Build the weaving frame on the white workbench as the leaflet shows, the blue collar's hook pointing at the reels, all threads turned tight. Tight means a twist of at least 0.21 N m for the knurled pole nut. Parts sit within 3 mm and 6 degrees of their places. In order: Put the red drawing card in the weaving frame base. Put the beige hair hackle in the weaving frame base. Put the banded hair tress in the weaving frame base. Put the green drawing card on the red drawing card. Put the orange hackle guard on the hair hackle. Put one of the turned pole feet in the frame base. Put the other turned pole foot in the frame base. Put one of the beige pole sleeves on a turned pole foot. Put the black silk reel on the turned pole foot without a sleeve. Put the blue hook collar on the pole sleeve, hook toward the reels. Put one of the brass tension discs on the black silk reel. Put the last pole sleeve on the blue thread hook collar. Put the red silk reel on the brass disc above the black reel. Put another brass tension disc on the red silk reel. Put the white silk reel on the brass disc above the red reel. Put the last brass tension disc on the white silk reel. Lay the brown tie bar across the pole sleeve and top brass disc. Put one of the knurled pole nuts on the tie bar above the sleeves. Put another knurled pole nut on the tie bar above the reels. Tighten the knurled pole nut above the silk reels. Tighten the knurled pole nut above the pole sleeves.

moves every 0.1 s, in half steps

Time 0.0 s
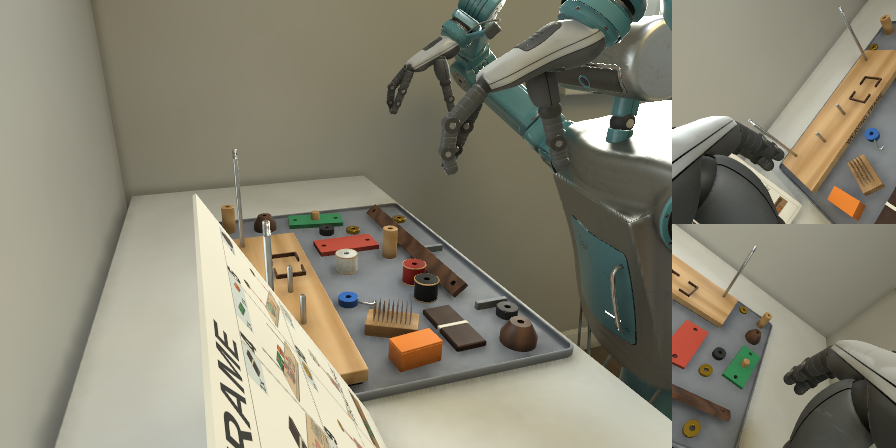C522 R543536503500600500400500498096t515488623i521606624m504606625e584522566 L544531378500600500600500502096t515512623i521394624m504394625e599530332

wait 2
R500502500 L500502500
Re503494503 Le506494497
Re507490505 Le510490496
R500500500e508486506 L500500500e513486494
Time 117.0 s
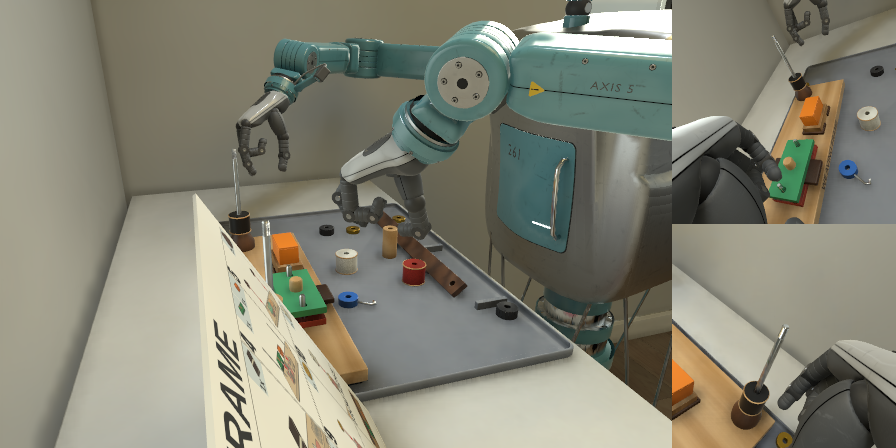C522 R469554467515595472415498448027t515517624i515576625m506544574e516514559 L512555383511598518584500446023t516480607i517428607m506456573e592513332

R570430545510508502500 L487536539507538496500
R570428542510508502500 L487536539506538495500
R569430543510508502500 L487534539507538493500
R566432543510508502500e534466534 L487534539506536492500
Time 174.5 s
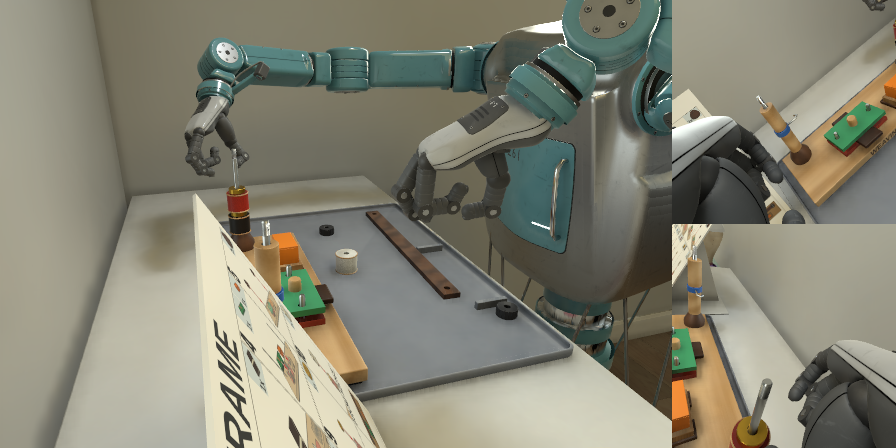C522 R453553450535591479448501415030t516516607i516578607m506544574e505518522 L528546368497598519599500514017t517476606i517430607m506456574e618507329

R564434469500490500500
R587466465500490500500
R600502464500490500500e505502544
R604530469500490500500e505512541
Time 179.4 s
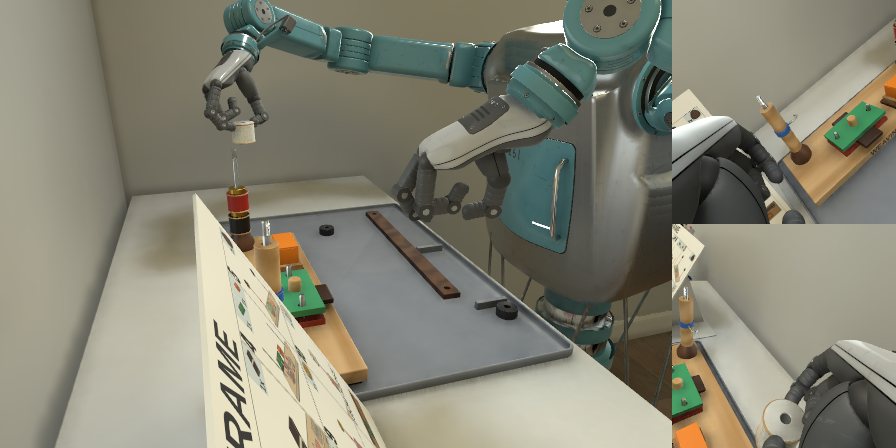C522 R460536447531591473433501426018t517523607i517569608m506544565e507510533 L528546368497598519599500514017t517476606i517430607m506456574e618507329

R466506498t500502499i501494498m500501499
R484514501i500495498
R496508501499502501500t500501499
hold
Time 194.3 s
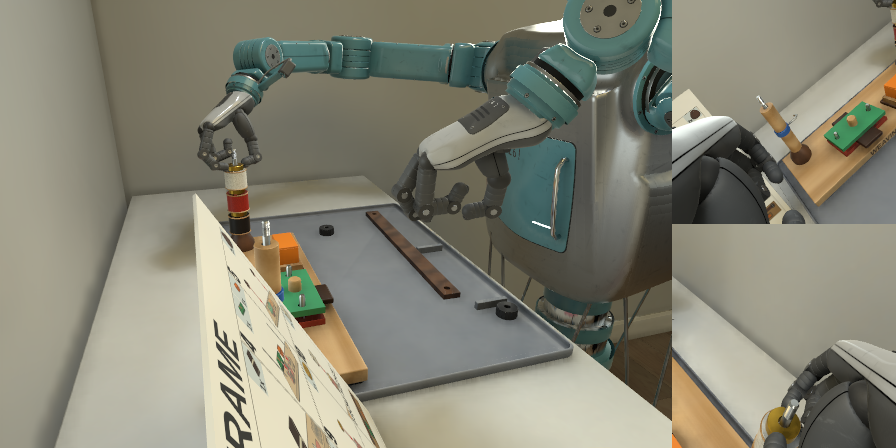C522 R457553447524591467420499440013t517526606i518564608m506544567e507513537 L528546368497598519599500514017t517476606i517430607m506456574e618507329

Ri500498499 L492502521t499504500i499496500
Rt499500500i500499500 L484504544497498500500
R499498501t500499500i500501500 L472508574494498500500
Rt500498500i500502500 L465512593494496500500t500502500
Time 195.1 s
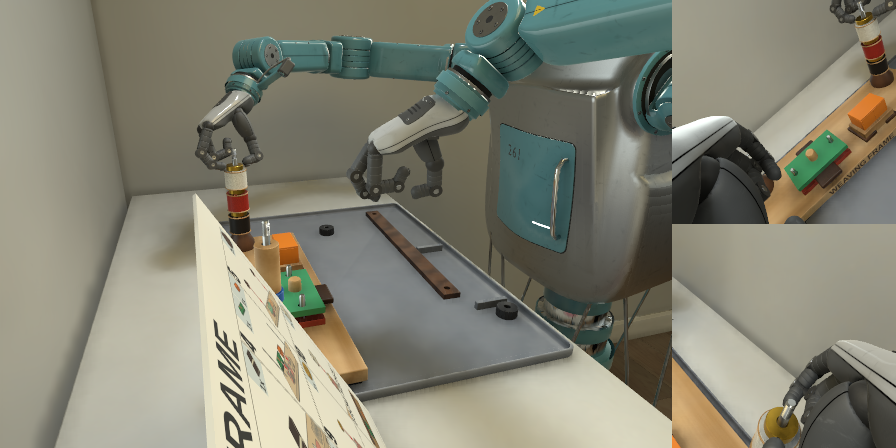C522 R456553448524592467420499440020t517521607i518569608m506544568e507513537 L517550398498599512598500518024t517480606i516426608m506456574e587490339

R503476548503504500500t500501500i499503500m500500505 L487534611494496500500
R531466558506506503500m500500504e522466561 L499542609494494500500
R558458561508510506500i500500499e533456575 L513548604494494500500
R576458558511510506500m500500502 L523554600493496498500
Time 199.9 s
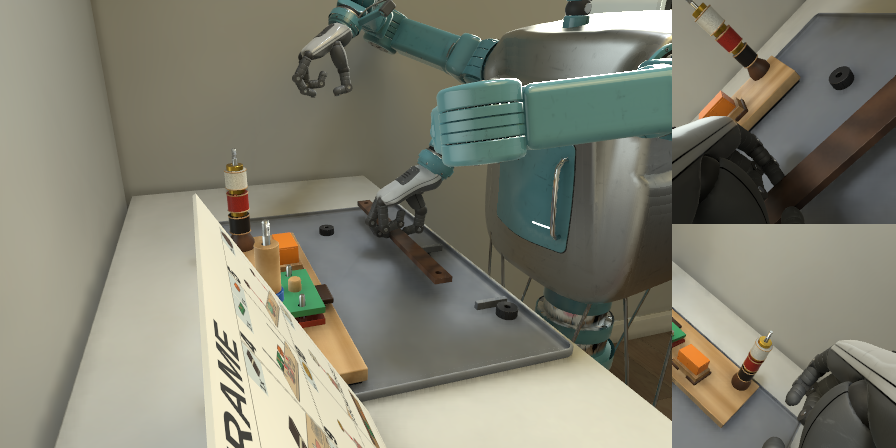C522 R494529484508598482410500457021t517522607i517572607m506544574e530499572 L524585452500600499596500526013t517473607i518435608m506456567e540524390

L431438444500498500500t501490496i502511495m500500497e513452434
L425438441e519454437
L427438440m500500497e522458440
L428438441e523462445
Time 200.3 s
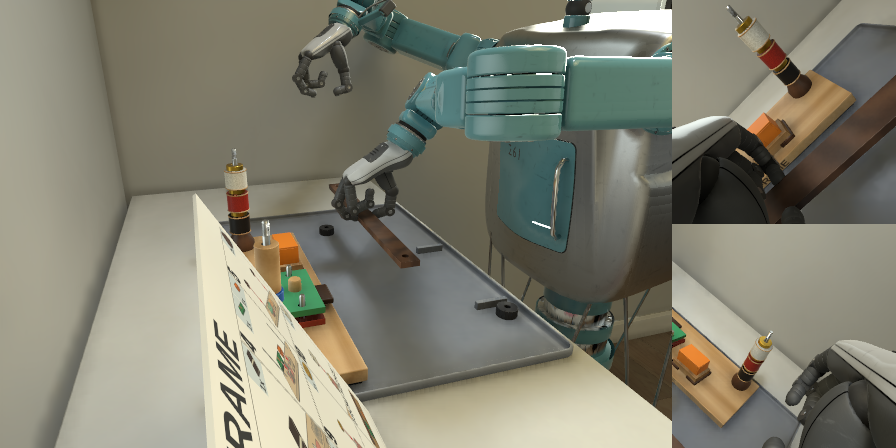C522 R494529484508598482410500457021t517522607i517572607m506544574e530499572 L510573440501600499596500527013t517473607i518435608m506456564e544515377

L428440441e521468457
L425438441499498501500m500499499e520468463
L428438441e519470470
L428438441e517470477
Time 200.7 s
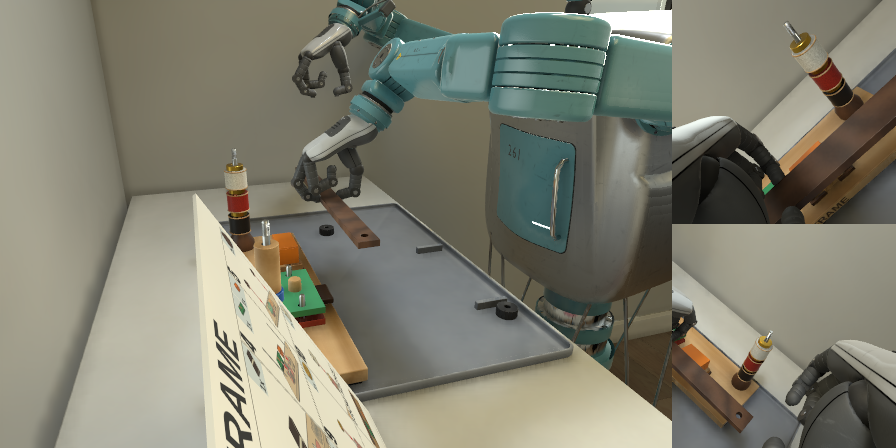C522 R494529484508598482410500457021t517522607i517572607m506544574e530499572 L494560428500600499596500528013t517473607i518435608m506455563e548508369

L428440441
L427440440
L428440441
L428440441
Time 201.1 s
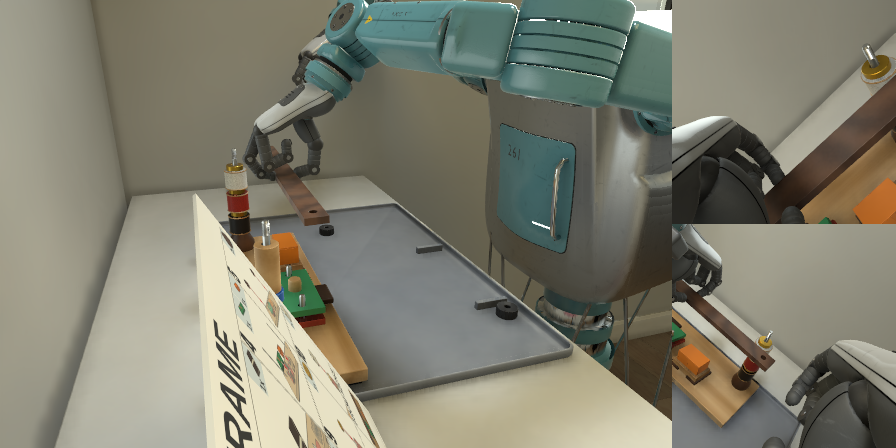C522 R494529484508598482410500457021t517522607i517572607m506544574e530499572 L479547415500600499596500528013t517473607i518435608m506455563e550504366

L431444444499498501500
L444464453
L465494473
L482514486
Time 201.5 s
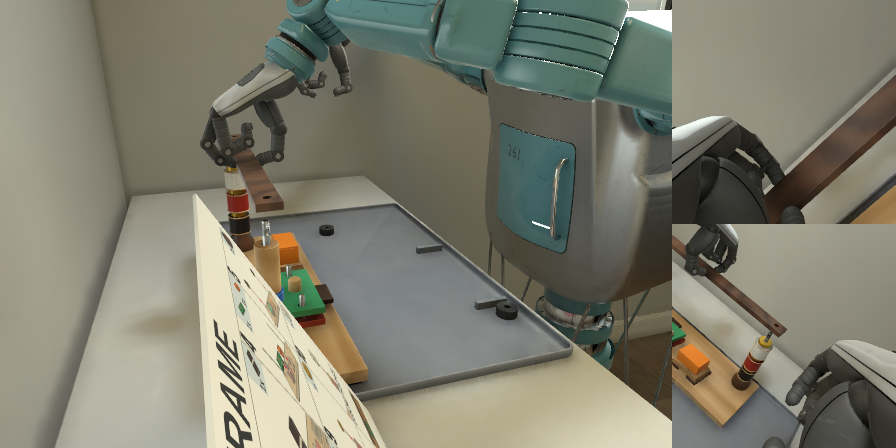C522 R494529484508598482410500457021t517522607i517572607m506544574e530499572 L470542407500600498596500529013t517473607i518435608m506455563e550502368

hold
hold
hold
hold
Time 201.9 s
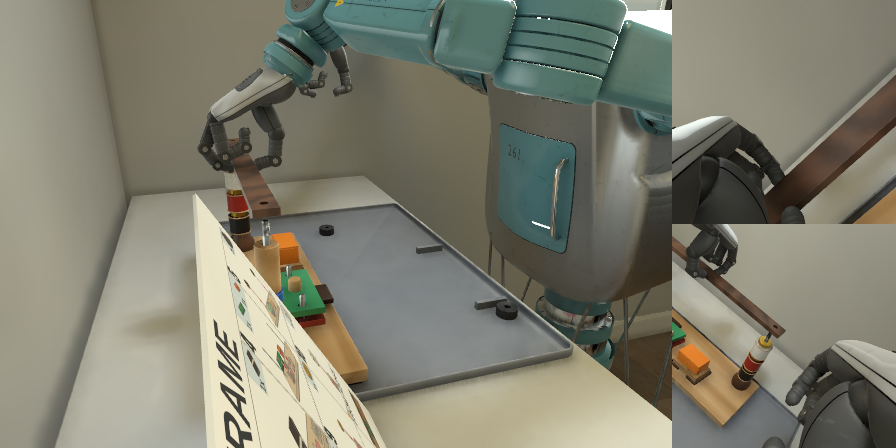C522 R494529484508598482410500457021t517522607i517572607m506544574e530499572 L469543407500600498596501529013t517473607i518435608m506455563e549503368

L500506497501500501500e503498494
L500510497e505498493
L501512499500500503500
L501510501
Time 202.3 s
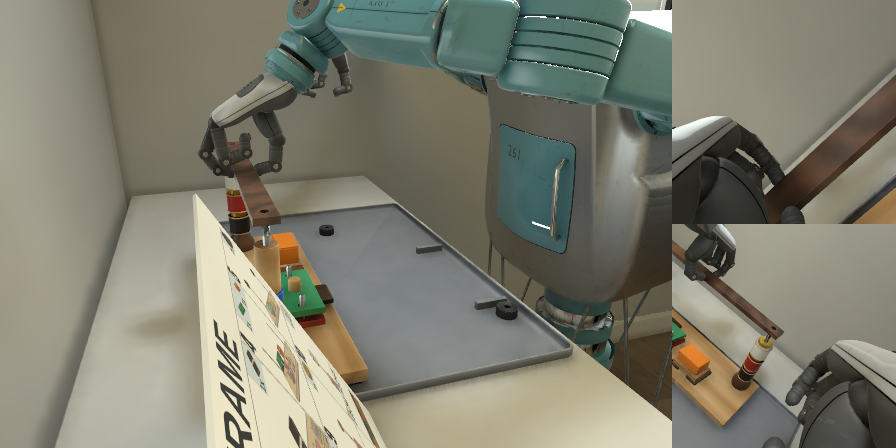C522 R494529484508598482410500457021t517522607i517572607m506544574e530499572 L469545406498600498596502529013t517473607i518435608m506455563e550503367

L500512500
hold
L500504500
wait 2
L500502500
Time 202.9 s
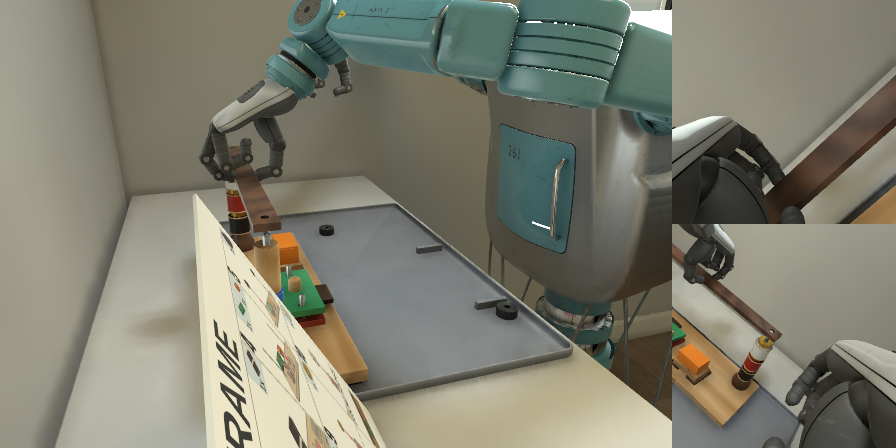C522 R494529484508598482410500457021t517522607i517572607m506544574e530499572 L469546406498600498596502529013t517473607i518435608m506455563e550504367

L500510500
L500520500
L500524500
L500520500
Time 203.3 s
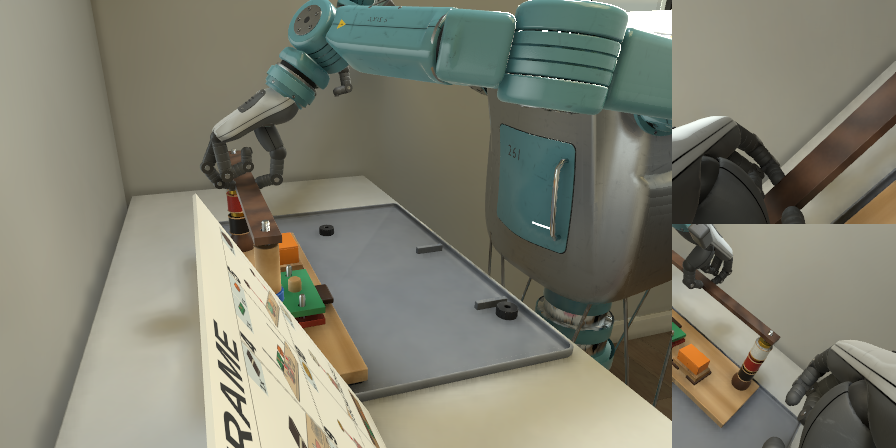C522 R494529484508598482410500457021t517522607i517572607m506544574e530499572 L469550406498600498596502529013t518473607i518435608m506455563e550506367

L500512500
hold
L499508499
hold
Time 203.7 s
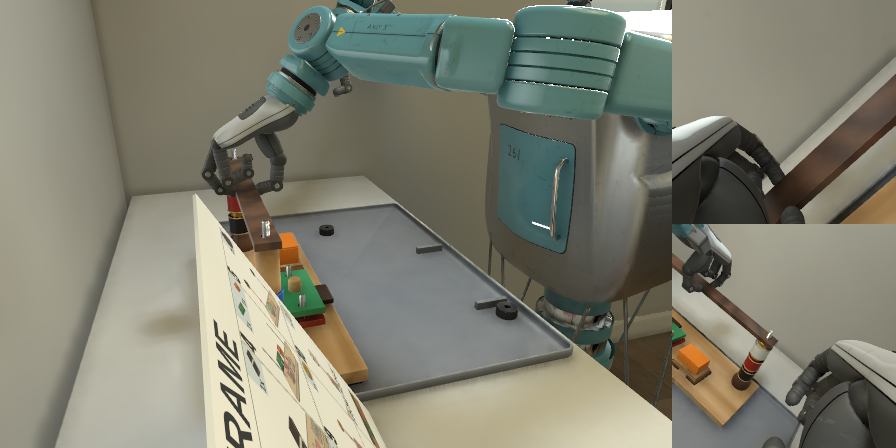C522 R494529484508598482410500457021t517522607i517572607m506544574e530499572 L469551406498600498596502529013t518473607i518435608m506455563e550507367

hold
Lt500495498i500506497
Lt500500501i500501500
Lt500501500i500499500
Lt500502500i500498500
Lt500503500i500498500
Lt500503500i500497500
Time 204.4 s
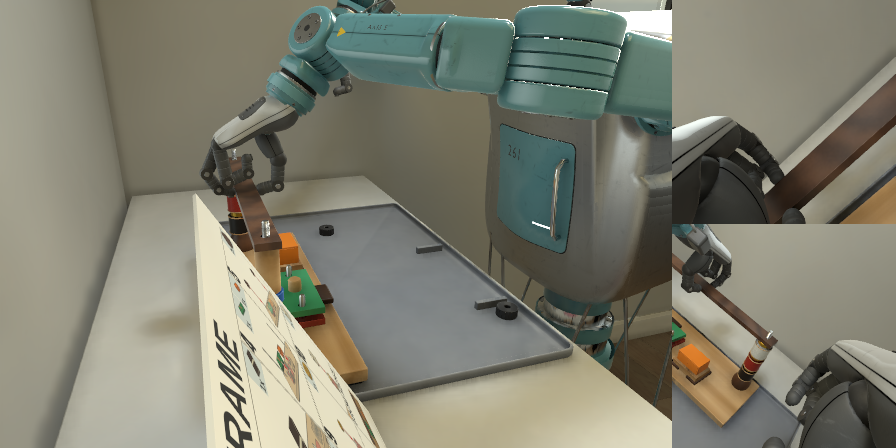C522 R494529484508598482410500457021t517522607i517572607m506544574e530499572 L469551406498600498596502529015t517475607i518433608m506455563e550507366

Lt499508500i499492499m500501504
Lt499505499i499493499m500501507
Lm500502508
Li499499500m500500506
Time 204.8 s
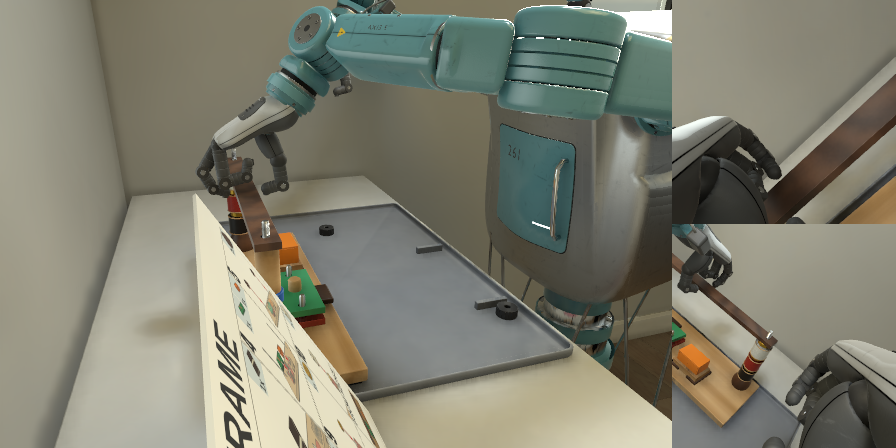C522 R494529484508598482410500457021t517522607i517572607m506544574e530499572 L469552406498600498596502529025t517481606i517425608m506457569e550507366

L501490501m500500504
L503472503m500499503
L519464515500504500500
L545474535500512500500
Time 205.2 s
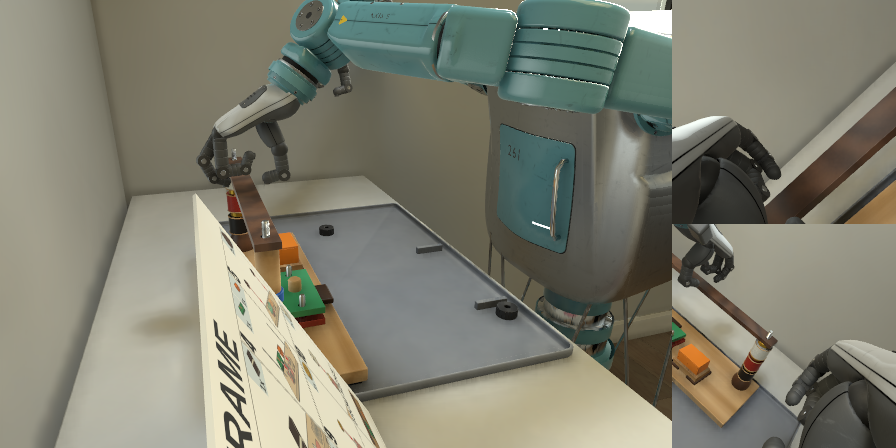C522 R494529484508598482410500457021t517522607i517572607m506544574e530499572 L470547408498600498596502528025t516481606i516425608m506456574e550505366

L565492554501518499500e514488482
L572510567501522499500e508492490
L568526576500522497500
L560536581500522497500
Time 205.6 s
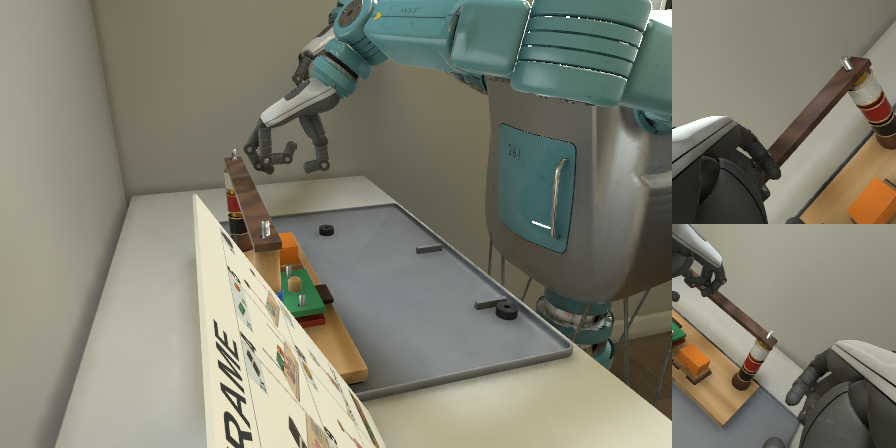C522 R494529484508598482410500457021t517522607i517572607m506544574e530499572 L484548421498600499599502514025t516481606i516425608m506456574e552504364

L548542586500524497500
L535548590501524499500
L524554592501522499500
L514558593500522500500e470524557
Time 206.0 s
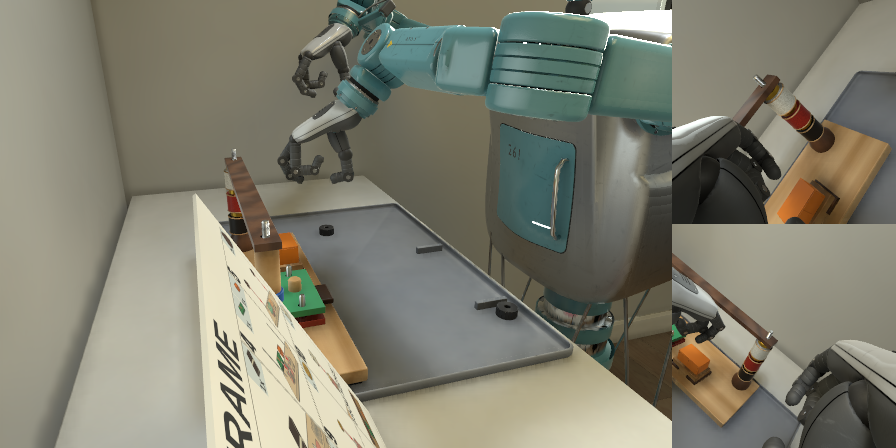C522 R494529484508598482410500457021t517522607i517572607m506544574e530499572 L492556437499600499600501499025t516481606i516425608m506456574e547509371

L507558591500522500500
L502558589501522499500
L504560588501522499500
L504560588500520500500
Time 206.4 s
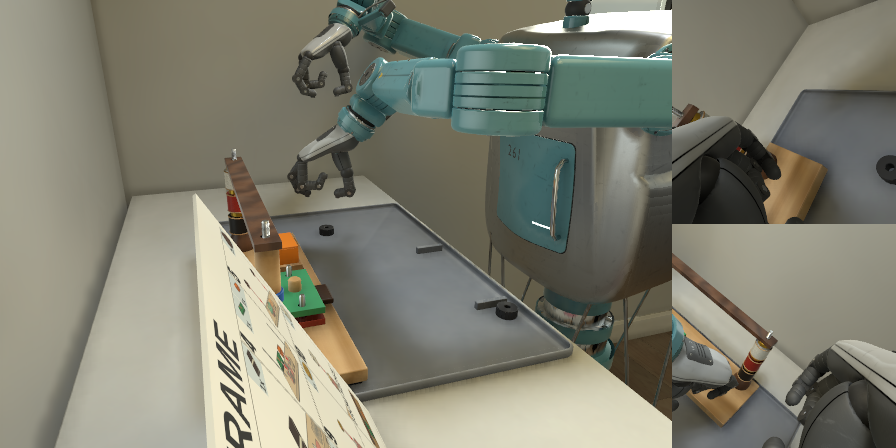C522 R494529484508598482410500457021t517522607i517572607m506544574e530499572 L493570458500600499598500482025t516481606i516425608m506456574e542515384

L504560588500520500500
L503558584500520500500e494570565
L502552565500516500500e502582550
L502546538e507574529
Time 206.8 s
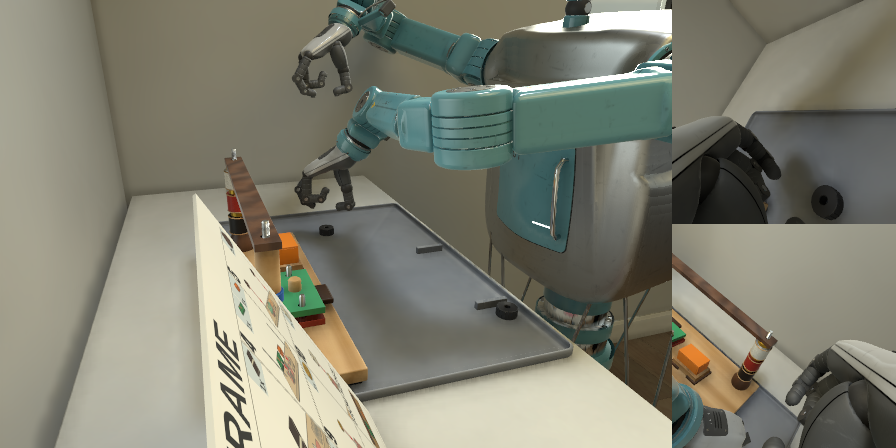C522 R494529484508598482410500457021t517522607i517572607m506544574e530499572 L494582474500600499595499469025t516481606i516425608m506456574e540528397

L501534516501504501500e508548512
Le504524502
hold
hold
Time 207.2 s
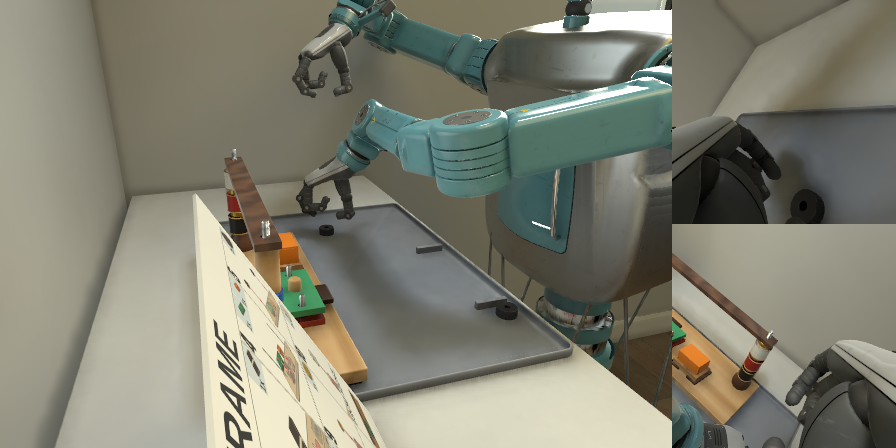C522 R494529484508598482410500457021t517522607i517572607m506544574e530500572 L494586476500600499594500467025t516481606i516425608m506456574e541535399

hold
L500518500
L500536500
L500544500
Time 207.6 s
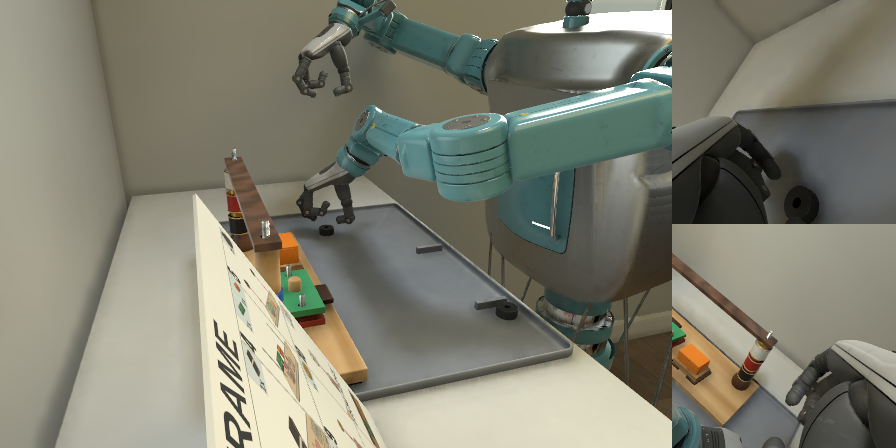C522 R494529484508598482410500457021t517522607i517572607m506544574e530499572 L494590476500600499594500467025t516481606i516425608m506456574e541536399

L500536500
L500520500e507520502
L500508500
hold
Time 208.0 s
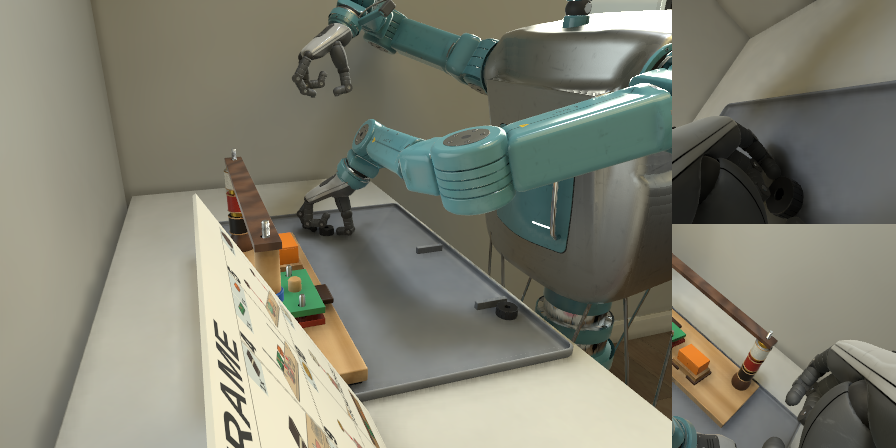C522 R494529484508598482410500457021t517522607i517572607m506544574e530499572 L494595476500600499594500467025t516481606i516425608m506456574e542540400

hold
hold
Lt501496500i501505500
hold
Lt500496500i500505500
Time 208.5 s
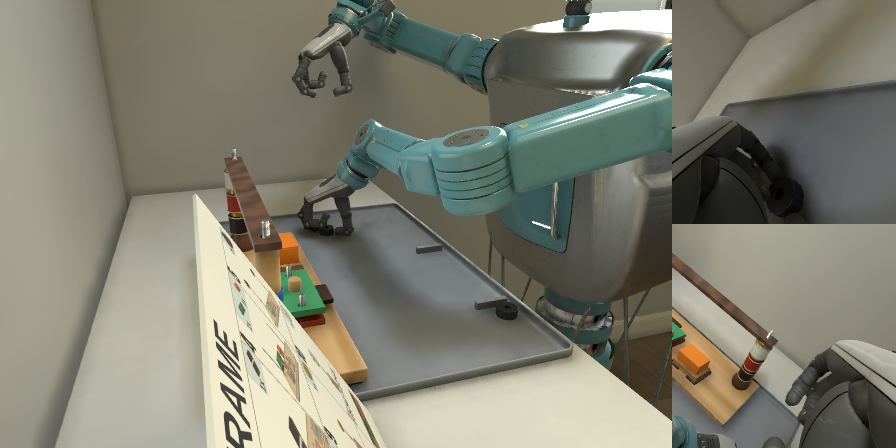C522 R494529484508598482410500457021t517522607i517572607m506544574e530499572 L494595476500600499594500467020t517478606i517430608m506456574e542540400

Li501505500
Li501505500
Lt500497500i500505500
Li500505500
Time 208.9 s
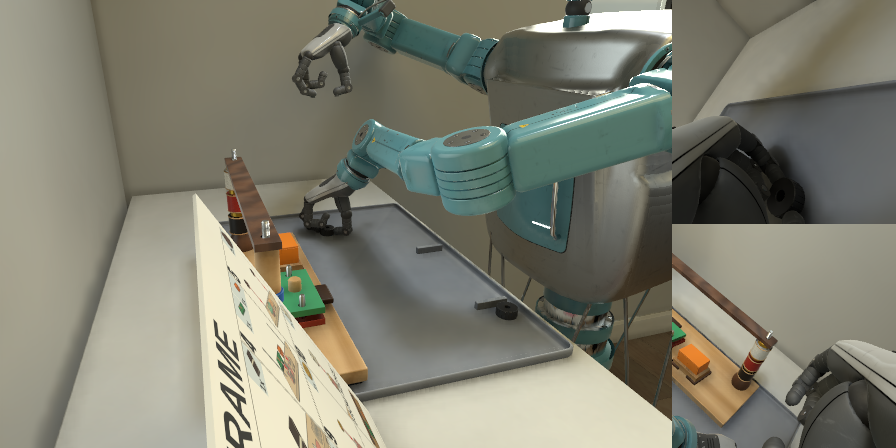C522 R494529484508598482410500457021t517522607i517572607m506544574e530499572 L494595476500600499594500467015t517476606i517435608m506456574e542540400

Lt501500500i500501500
Lt500498499i500503498m500500499
Lt500495498i501505497m500500497
Lt500493498i501507497
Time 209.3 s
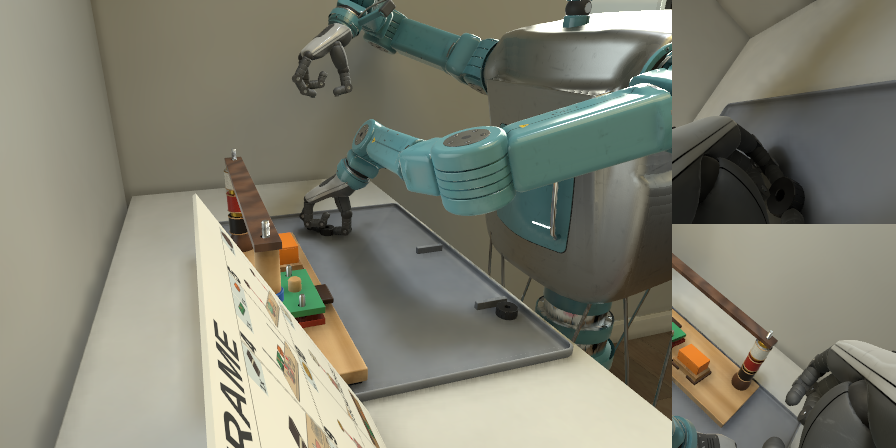C522 R494529484508598482410500457021t517522607i517572607m506544574e530499572 L494595476500600499594500467013t517474606i518435607m506456572e542540400

Lm500500497
L500488497t500494498i501508497m500500497
L500468492m500500497
L499452472500496500500m500500497
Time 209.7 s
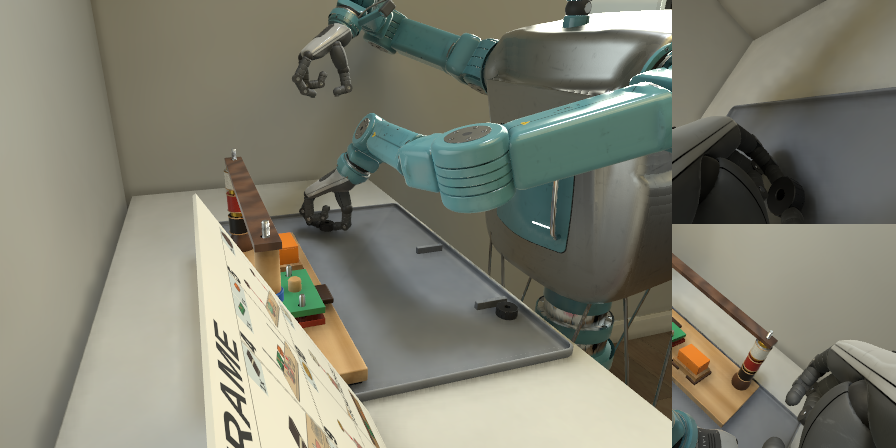C522 R494529484508598482410500457021t517522607i517572607m506544574e530499572 L494591475500600499595500467013t517474607i517435608m506456569e542539399

L497442440500490500500m500500497
L497440413500484500500
L497440401499482499500m500500497e508464420
L498440399499482499500e513462421
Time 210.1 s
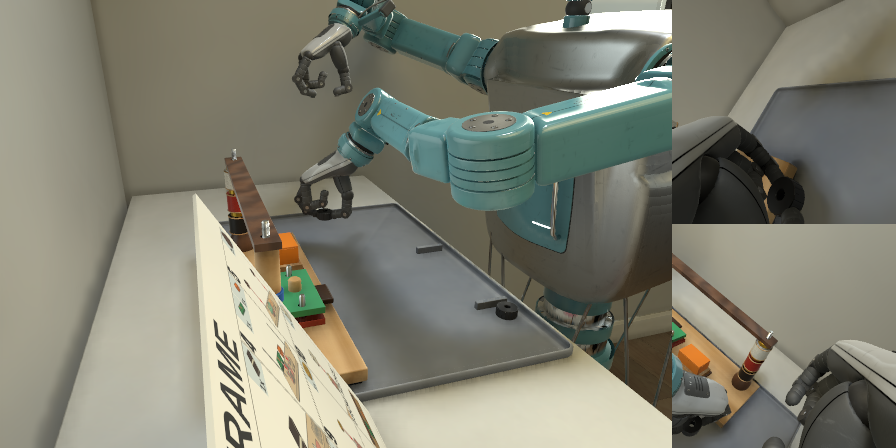C522 R494529483508598482410500457021t517522607i517572607m506544574e530499572 L493578457500600499598500478013t517473607i517435608m507456565e543533385

L498438399500484500500e518464422
L498440397500484500500m500499498e524468425
L497442398499484499500e528466429
L498442399499482499500
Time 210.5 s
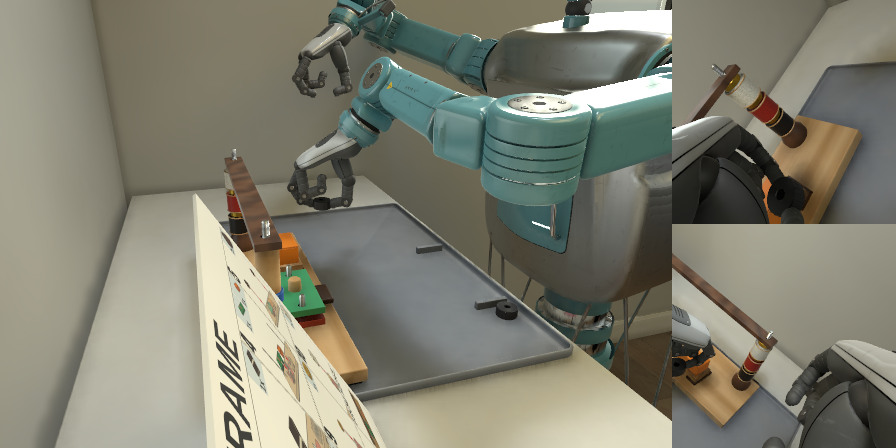C522 R494529484508598482410500457021t517522607i517572607m506544574e530499572 L493566436500600499599500490013t517473607i517435608m507455563e548526369

L498440399499482499500
L497440398499482499500
L497440398500484500500
L495444396500484500500
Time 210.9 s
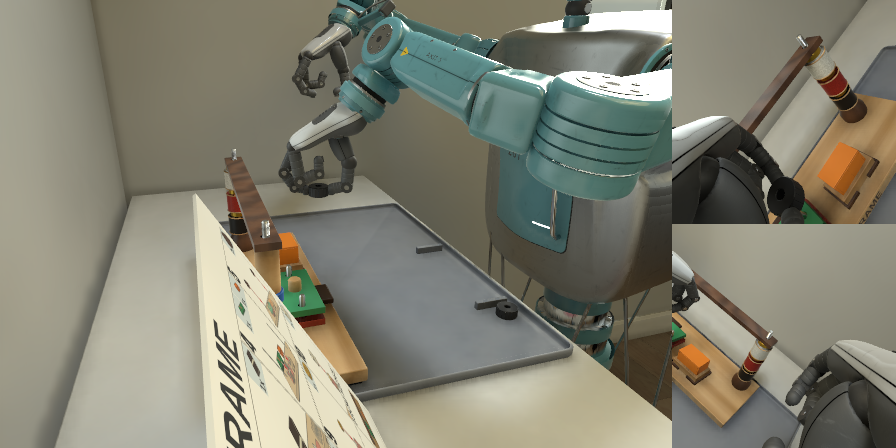C522 R494529484508598482410500457021t517522607i517572607m506544574e530499572 L493553415500600499600500502013t517473607i517435608m507455563e555521357

L491448395499482499500e541470453
L486452394499482499500e537470461
L481456393499482501500e536478465
L476462390499482501500e531484472
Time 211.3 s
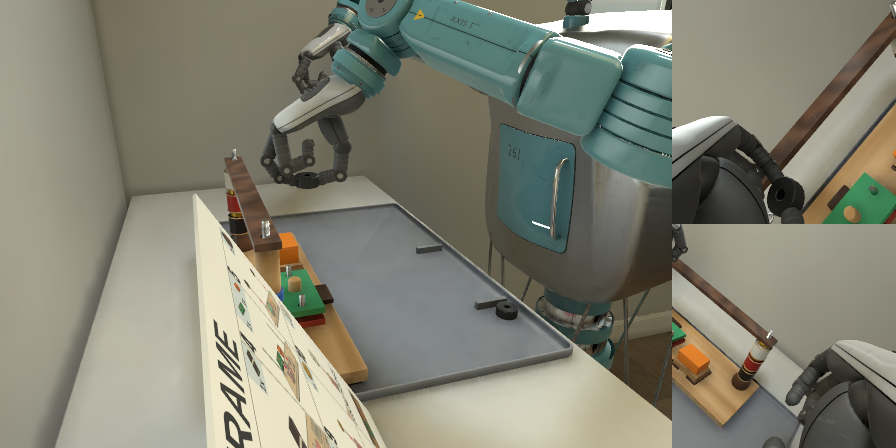C522 R494529484508598482410500457021t517522607i517572607m506544574e530499572 L490544393500600499599500515013t517473607i517435608m507455563e564515348

L470470389499482499500
L466474393500484500500
L466482396500484500500
L472496415499486501500
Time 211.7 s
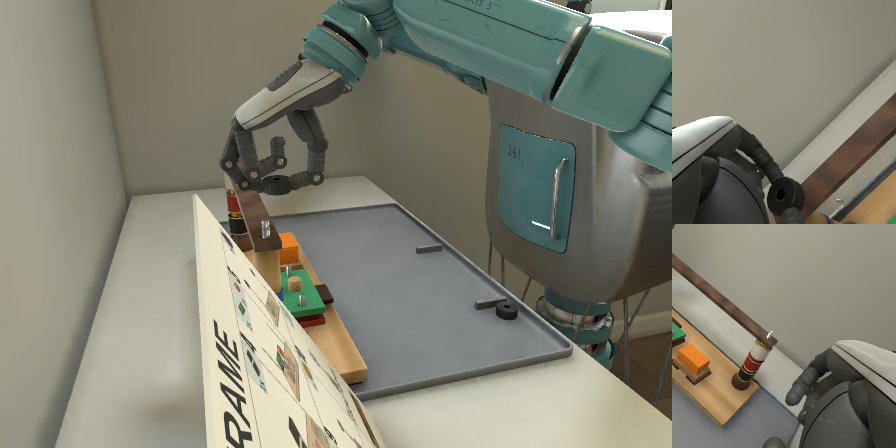C522 R494529484508598482410500457021t517522607i517572607m506544574e530499572 L483539371501600499597499526013t517473607i517435608m507455563e568513345

L482518447
L491526475499496501500
hold
L499504499
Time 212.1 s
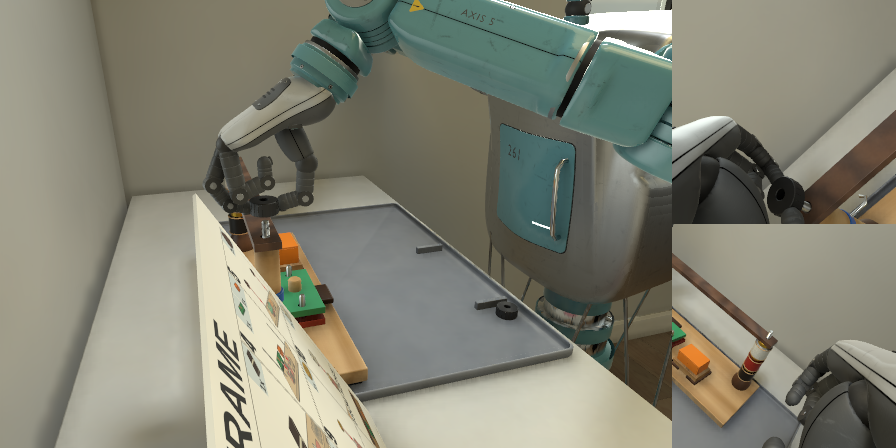C522 R494529484508598482410500457021t517522607i517572607m506544574e530499572 L481543366500600499596500529013t517473607i517435608m507455563e569515344

hold
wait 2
L501504501
L500508500
L499512499
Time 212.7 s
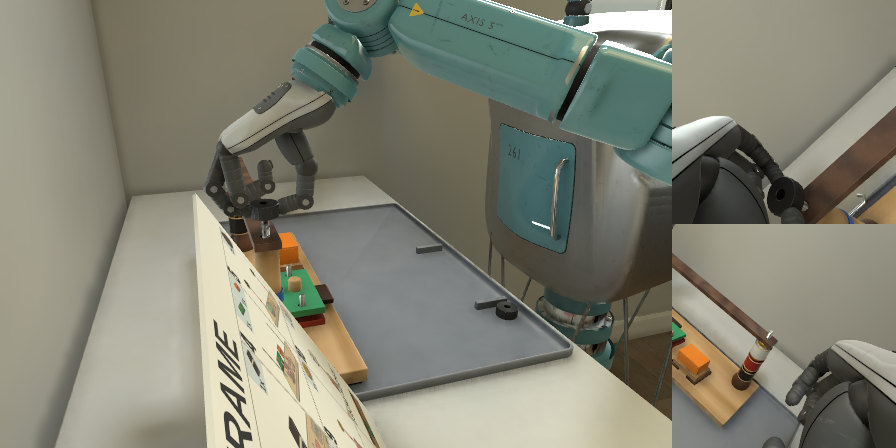C522 R494529484508598482410500457021t517522607i517572607m506544574e530499572 L481544366500600499596500529013t517473607i517435608m507455563e569516344

L499512499
L500512500
L500512500
L500512500
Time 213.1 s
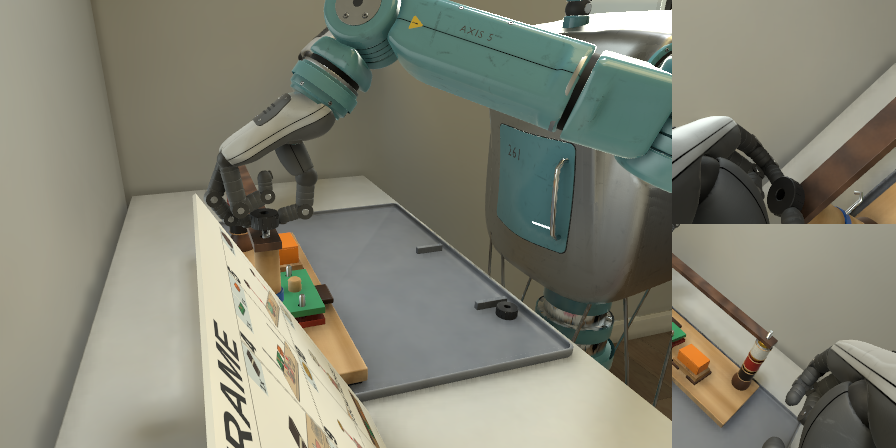C522 R494529484508598482410500457021t517522607i517572607m506544574e530499572 L481546366500600499596500529013t517473607i517435608m507455563e569517344

L500512500
hold
L500504500
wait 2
R508506488500494500500t499496500i499505500
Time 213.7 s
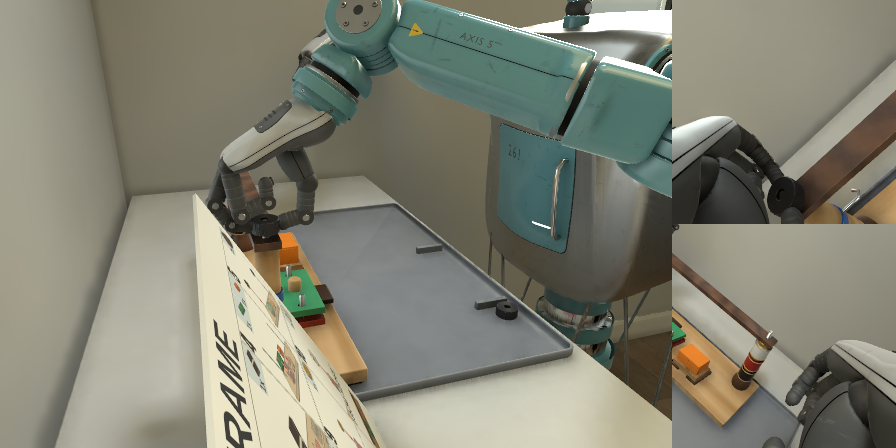C522 R494529484508598482410500457021t517522607i517572607m506544574e530499572 L481548366500600499596500529013t517473607i517435608m507455563e569518343

R520512474500486503500t498490505i498510505
R533520456501476504500t498486512i498515514
R542528446500468506500t499486516i499514517
R549532437500464506500t502490513e479492473
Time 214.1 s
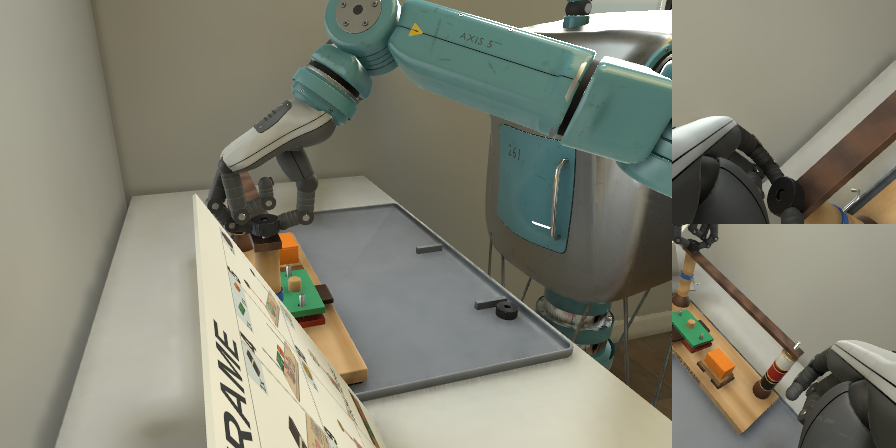C522 R500533476508598484417498444042t515509618i514588621m506544574e527500569 L481548366500600499596500529013t517473607i517435608m507455563e569518343

R550534436500462506500t503495506e475494469
R552534435500462506500t501499502e471496464
R552534435498462507500t499499500
R552534435498462507500t498499500
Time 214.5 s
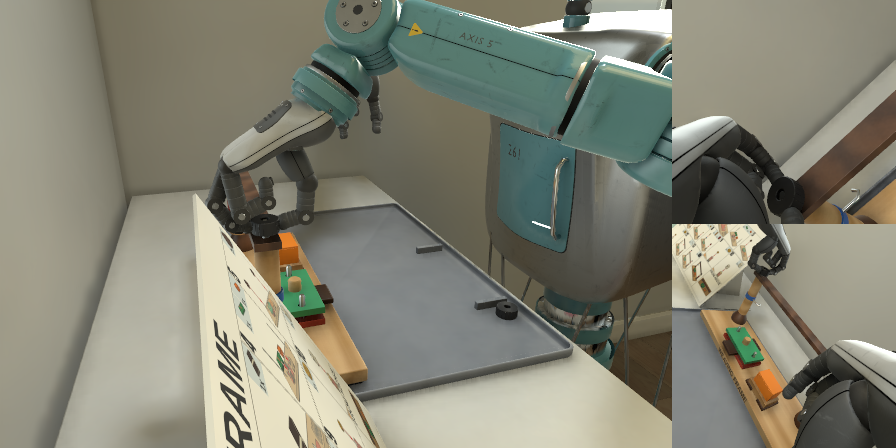C522 R511540462507599486436494424048t516504624i515590626m506544574e521498561 L481548366500600499596500529013t517473607i517435608m507455563e569518343

R550536436497462506500
R550534436497462506500
R550534436497462506500
R552534435497464506500e468510437 Lt499494497
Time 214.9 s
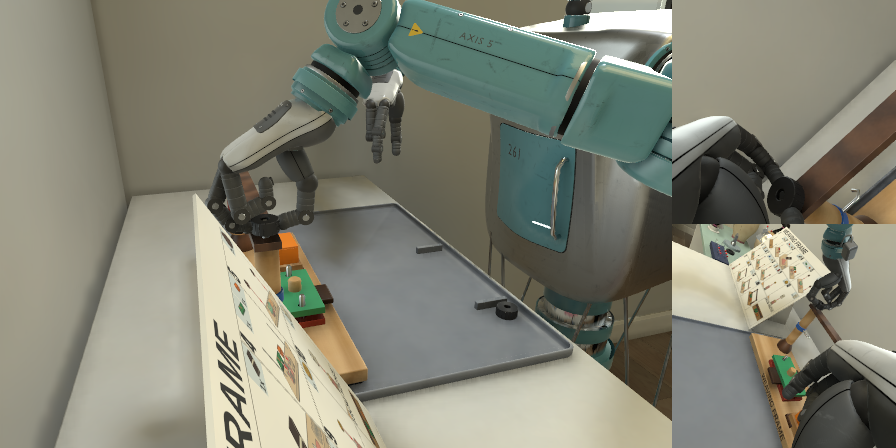C522 R522547449507599487459491409049t515503624i515590626m506544574e514501550 L481548366500600499596500529013t517473607i517435608m507455563e569518343

R552534435496464504500e471512435
R550534436496462504500e474514435
R550534436496462504500
R550534436494462505500
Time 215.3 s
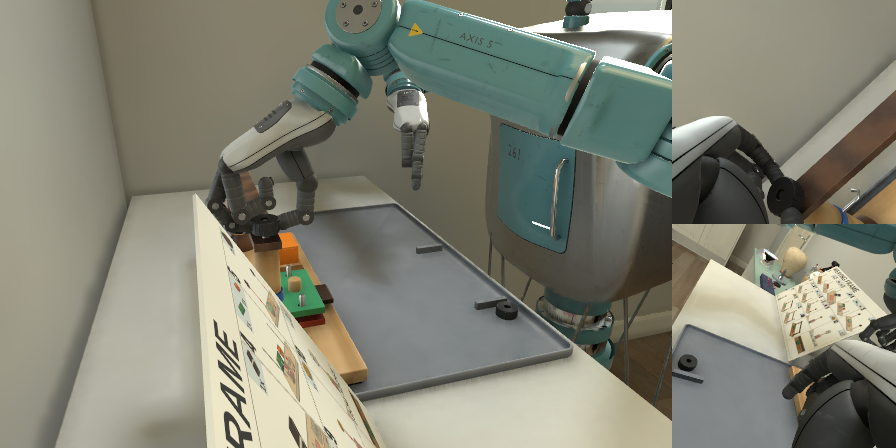C522 R532554436507599486485487402049t515503624i515590626m506544574e508503535 L481548366500600499596500529013t516473607i517435608m507455563e569518343

R552534435494464505500
R549534435493464504500
R549536435494462503500e494520422
R550536436494462503500
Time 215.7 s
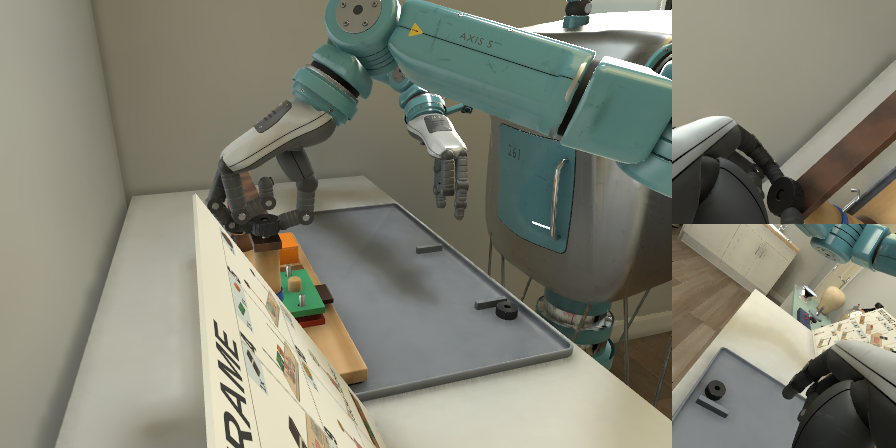C522 R542560424508598484508484402049t515503624i515590626m506544574e506509519 L481548366500600499596500529013t516473607i517435608m507455563e569518343

R552534435494464503500
R552534435493464501500
R550534436491462502500
R550534436491462502500
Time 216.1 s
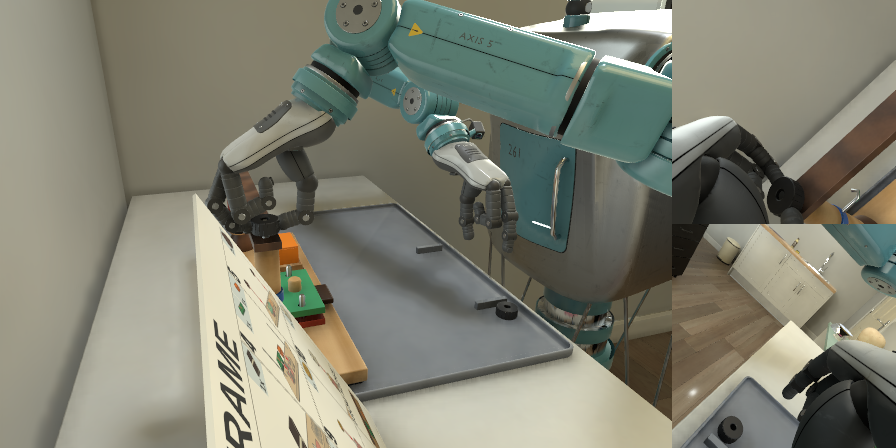C522 R554568409511598483538480410049t515503624i515590626m506544574e507514502 L481548366500600499596500529013t516473607i517435608m507455563e569518344

R549534435493462501500
R546534437493464501500
R543536443493468501500e531580439
R530536462496478501500e529582460
